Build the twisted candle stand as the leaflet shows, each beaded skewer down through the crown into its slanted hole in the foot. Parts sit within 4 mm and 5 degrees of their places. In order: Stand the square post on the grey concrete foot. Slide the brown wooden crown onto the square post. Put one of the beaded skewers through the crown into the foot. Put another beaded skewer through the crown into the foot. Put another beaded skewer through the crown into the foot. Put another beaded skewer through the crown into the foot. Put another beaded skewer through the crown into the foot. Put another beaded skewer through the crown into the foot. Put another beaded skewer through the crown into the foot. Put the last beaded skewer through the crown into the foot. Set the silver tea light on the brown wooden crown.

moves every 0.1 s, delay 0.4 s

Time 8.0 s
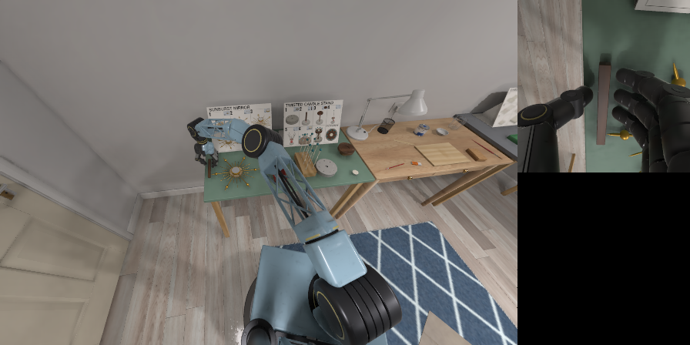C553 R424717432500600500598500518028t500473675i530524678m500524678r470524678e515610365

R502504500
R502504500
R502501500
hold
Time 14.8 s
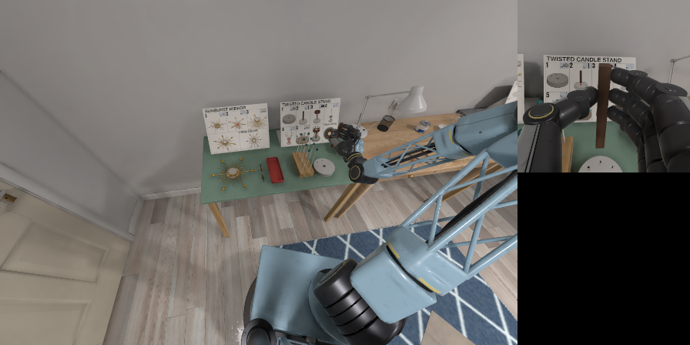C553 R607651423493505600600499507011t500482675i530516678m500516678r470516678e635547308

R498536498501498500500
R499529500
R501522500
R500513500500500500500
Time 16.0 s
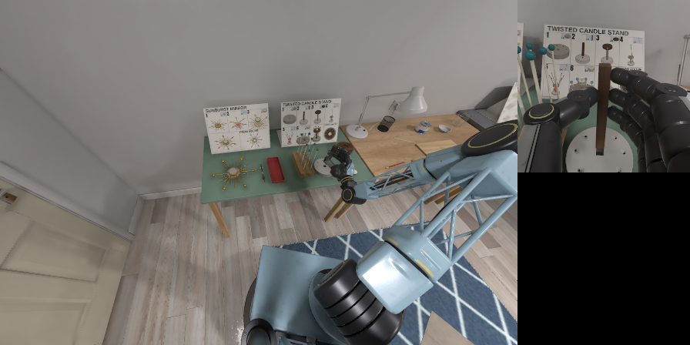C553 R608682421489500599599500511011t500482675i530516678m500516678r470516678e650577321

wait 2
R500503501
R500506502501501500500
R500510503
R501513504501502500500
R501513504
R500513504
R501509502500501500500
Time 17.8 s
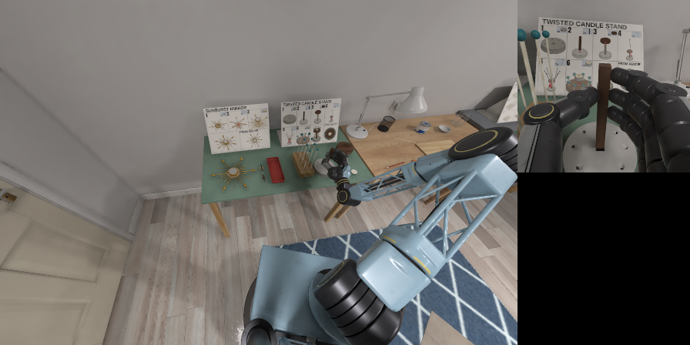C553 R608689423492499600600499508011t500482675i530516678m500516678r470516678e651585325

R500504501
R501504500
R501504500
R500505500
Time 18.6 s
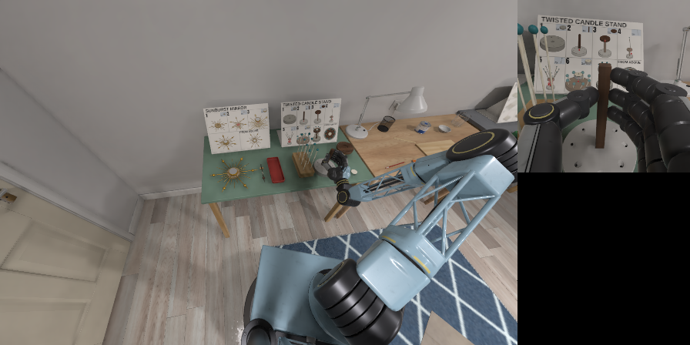C553 R609691423492499600600499508011t500482675i530516678m500516678r470516678e652587325

Rt500512495m500493497r500494498
hold
R500501500
hold
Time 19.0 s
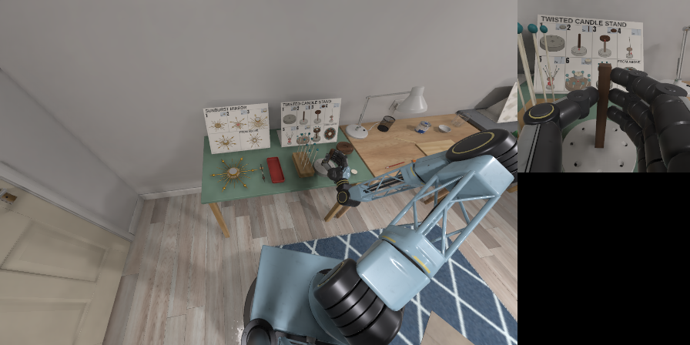C553 R609691423492499600600499508011t500482675i530516678m500516678r470515677e652587325

R500500501
R500498501
R500497501
R500499501
R500500501
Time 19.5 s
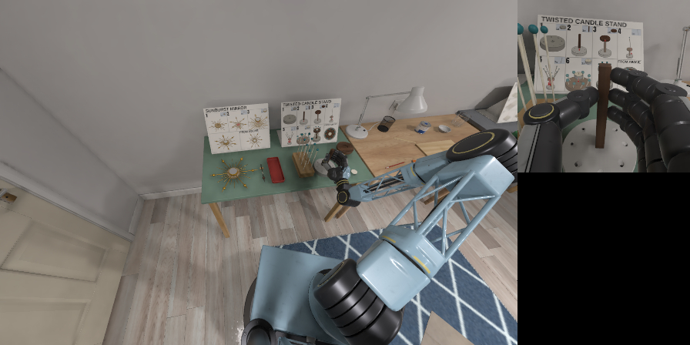C553 R609691423492499600600500508011t500482675i530516678m500516678r470516678e652587325

hold
hold
hold
R501502500
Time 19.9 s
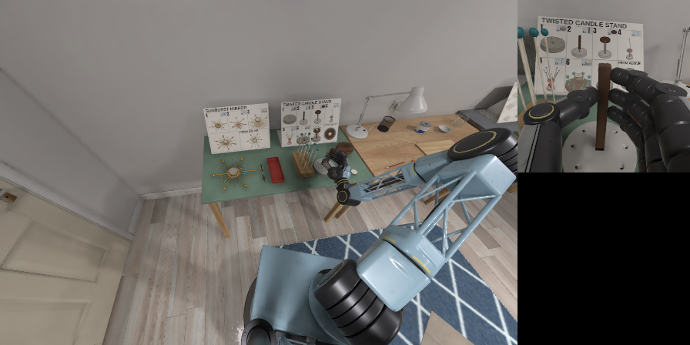C553 R608690423492499600600499508011t500482675i530516678m500516678r470516678e651586325

R501503499
R501504499
R501504500
R500504500
R500504500
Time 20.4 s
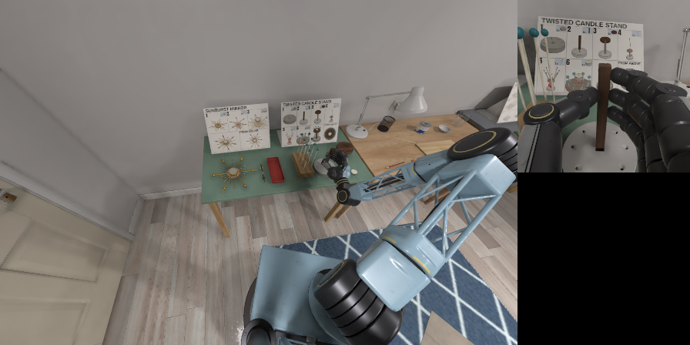C553 R608690424492499600600499508011t500482675i530516678m500516678r470516678e651586325

R500501500
hold
hold
hold
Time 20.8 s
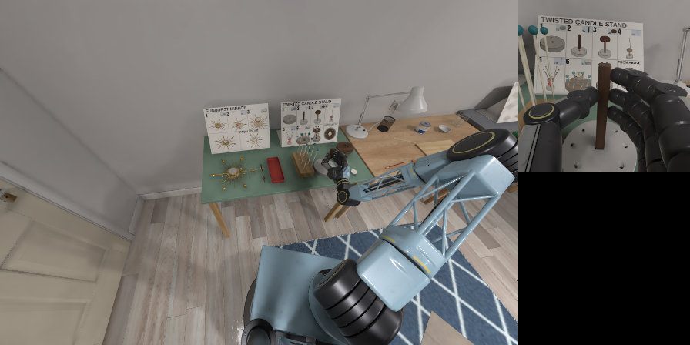C553 R609691423492499600600499508011t500482675i530516678m500516678r470516678e652587325

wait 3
R501500500
R501499500500499500500
R500498500
R500498500
hold
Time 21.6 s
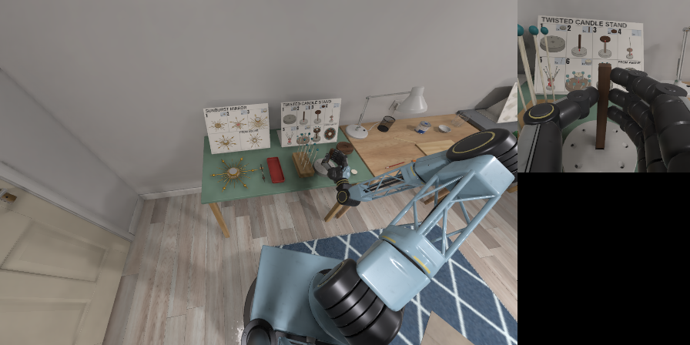C553 R608690423492499600600499508011t500482675i530516678m500516678r470516678e652586325

hold
hold
R501502499
R501503499
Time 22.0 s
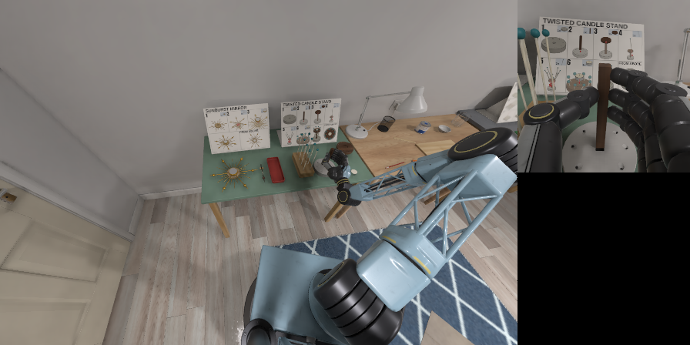C553 R608689423491499600600499509011t500482675i530516678m500516678r470516678e652585325

R501504499
R501504500
R501504500
R501504500
R500504500
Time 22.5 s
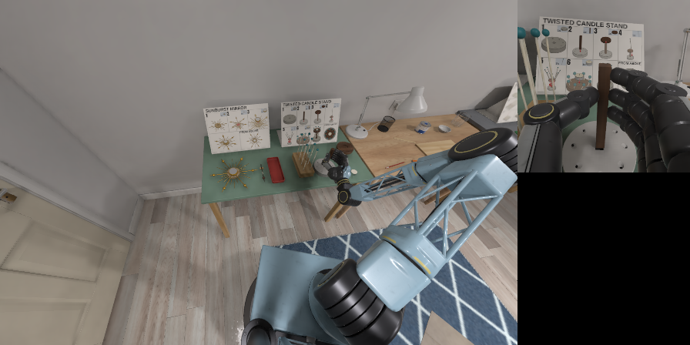C553 R609690423491499600600499509011t500482675i530516678m500516678r470516678e652586325

R500504501
R501505501
R501506500
R500506500
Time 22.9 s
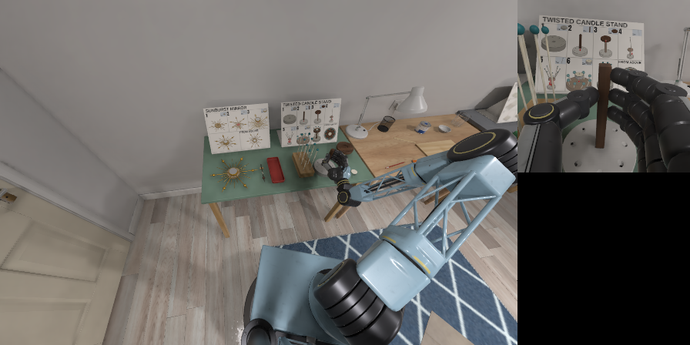C553 R609691423491499600600499509011t500482675i530516678m500516678r470516678e652587325

R500505500
R501505501
R501504500
R500504500
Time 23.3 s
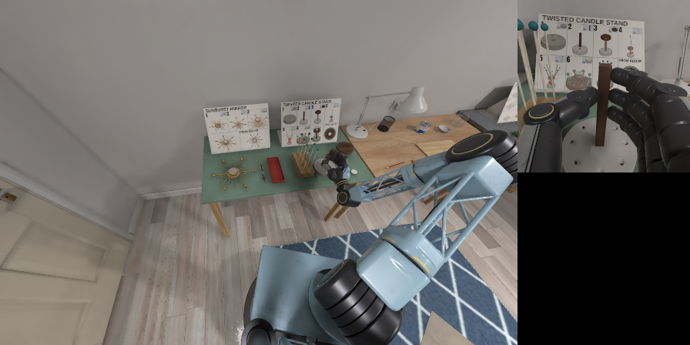C553 R609692423491499600600499509011t500482675i530516678m500516677r470516678e652588325

R500504500i500491497
R500504500
R501505500
R501501500
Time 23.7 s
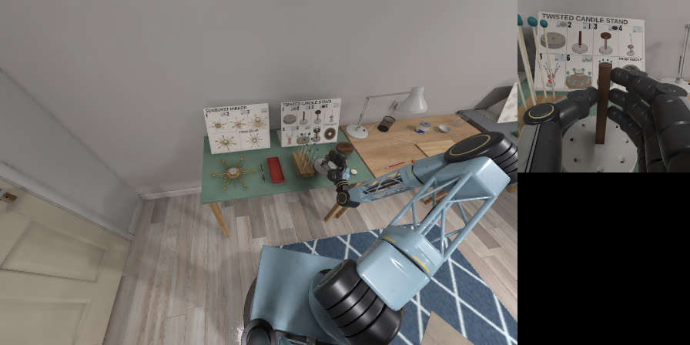C553 R609694423491499600600500509011t500482675i530516678m500516677r470516678e652589326

hold
hold
hold
hold
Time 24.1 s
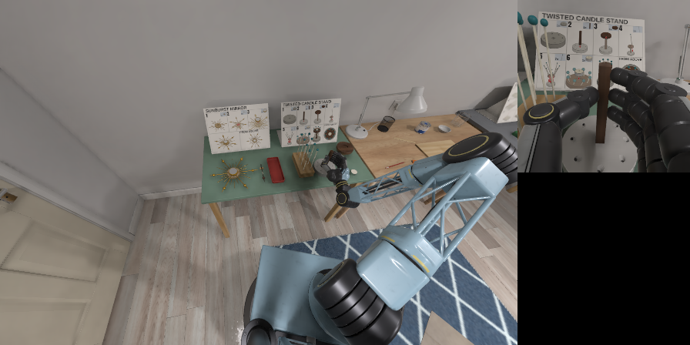C553 R609694423491499600600499509011t500482675i530516678m500516677r470516678e653590326

hold
Rt500508497i500494497m500496498r500496498
Rt500502500i500499500m500499500r500499500
Rt500499500i500501500m500501500r500501500
hold
Ri500501500m500501500r500501500
Rt500499500i500501500m500501500r500501500
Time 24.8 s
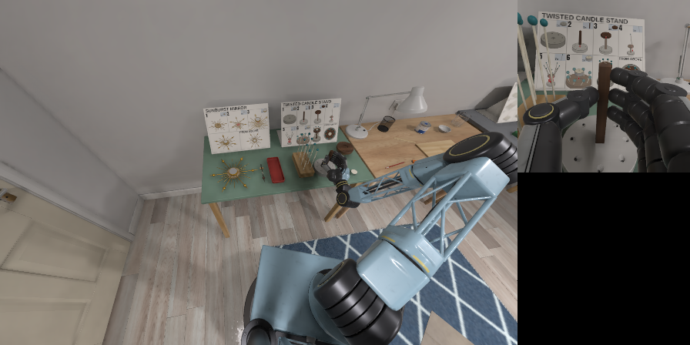C553 R609694423491499600600500509012t500481675i530516678m500516677r470516678e653590326

Rt500496500i500504500m500504500r500504500
Rt500493500i500506500m500505500r500506500
Rt500495500m500505500
Rr500504500
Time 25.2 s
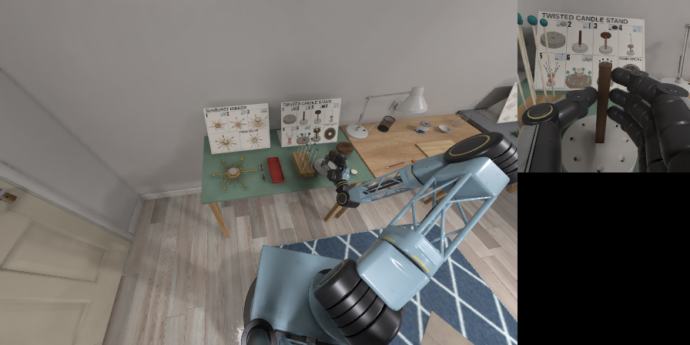C553 R609694423491499600600499509015t500480676i530518678m500518678r470517678e653590326

Ri500502500m500503500
R500500498t500496500i500505500m500505500r500505500
R500499495t500493500i500506500m500507500r500507500
R501497490t500494500i500505500
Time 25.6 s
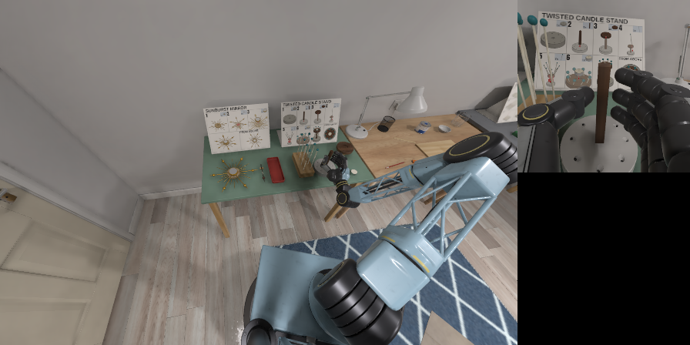C553 R609694423491499600600499509025t500474676i530523678m500523678r470523678e653590326

R502494487498500500500
R503491487496500500500
R503488490493500500500
R505486495488501500500
R505483499485501499500
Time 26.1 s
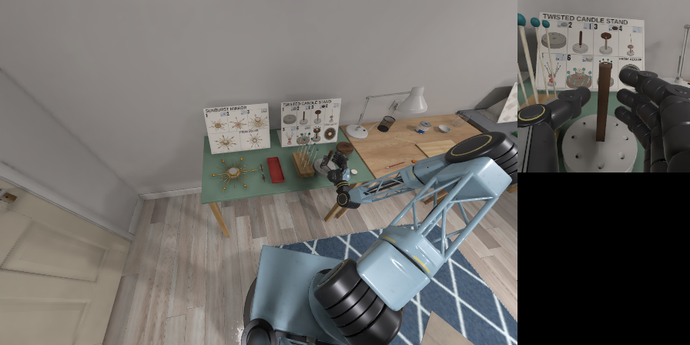C553 R609693420491499600600499509038t500468676i530530678m500530678r470530678e653587324

R505482501483501499500e474438477
R505482502481500499500e470438475
R506482502480501499500
R506481503481501499500
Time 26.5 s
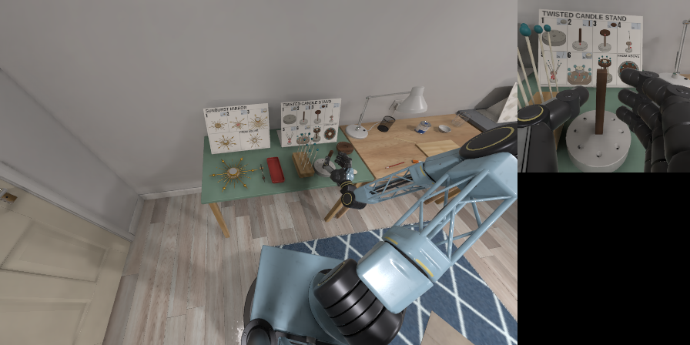C553 R610688417492512599600500508040t500467676i530530678m500530678r470531678e648571318

R505484503483501499500
R505486502486501499500
R503490501489500500500
R502494501493500500500
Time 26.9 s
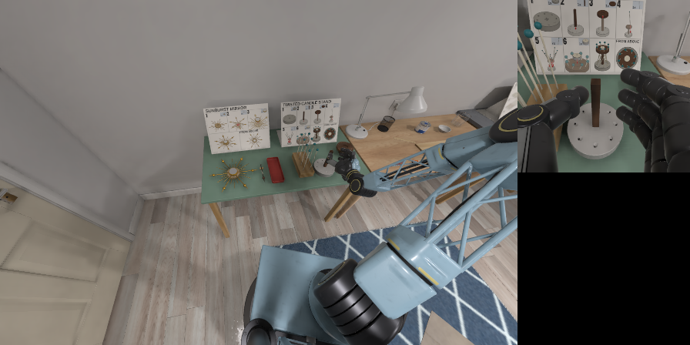C553 R612681418493536593600500507040t500467676i530530678m500530678r470531678e635549310

hold
hold
hold
hold
